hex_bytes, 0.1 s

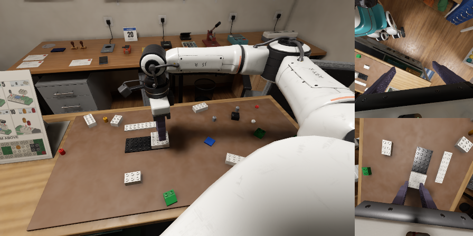R -56 434 391, 0 100 1, -24 -1 97, 37. L -454 97 -147, 0 100 0, -73 0 -68, 128. Base. Head -43 43. Camera 1372, 0 68 73, 100 0 0

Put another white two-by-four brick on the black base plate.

7497828147F6809717B51800800800800800800000800800800800800
